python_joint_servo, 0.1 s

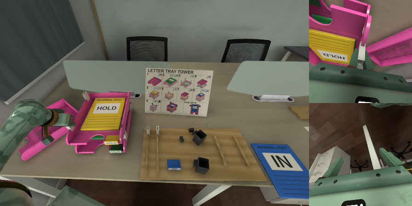R joints -45 -3 19 122 39 -59 -8, 169 -327 725, 41 0 -91, -2 100 -1, 110. L joints -23 41 36 120 73 -98 46, 335 532 915, 42 16 -89, -36 93 0, 15. Torso joints 365. Base. Head 20 44. Camera 133 27 1406, 68 25 -69, 34 -94 0
right.servo_j([-0.785, -0.048, 0.331, 2.131, 0.680, -1.023, -0.146])
right.gripper.move(0.110)
left.servo_j([-0.395, 0.708, 0.629, 2.092, 1.274, -1.708, 0.812])
left.gripper.move(0.015)
torso.move(0.365)
base.move(0.000, 0.000, 0.000)
head.move(0.349, 0.767)

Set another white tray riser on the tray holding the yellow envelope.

right.servo_j([-0.785, -0.048, 0.331, 2.132, 0.680, -1.024, -0.145])
left.servo_j([-0.393, 0.702, 0.622, 2.091, 1.260, -1.704, 0.817])
left.gripper.move(0.036)
head.move(0.347, 0.769)
